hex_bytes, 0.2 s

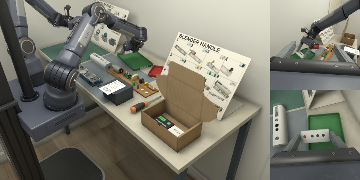R -60 686 1465, -35 71 61, 87 2 49, 85. L -271 503 1433, 95 7 -31, -31 6 -95, 110. Base. Camera 766, -2 56 83, 100 3 0

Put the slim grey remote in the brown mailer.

6D06EF64A7F58A17F04DE800800800800800800000800800800
